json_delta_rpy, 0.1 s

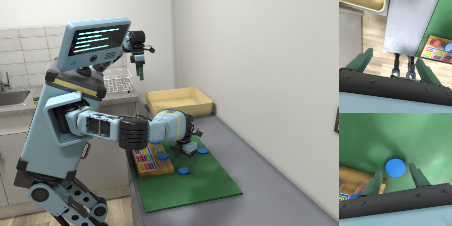R 484 -321 40, 0 0 -100, 54 -84 0, 62. L 398 216 327, 0 0 -100, 0 -100 0, 100. Base. Camera 170 -1415 717, 22 91 -35, 97 -25 -4

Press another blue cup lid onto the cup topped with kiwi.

{"right": {"position": {"x": -0.3, "y": -0.3, "z": -4.5}}}
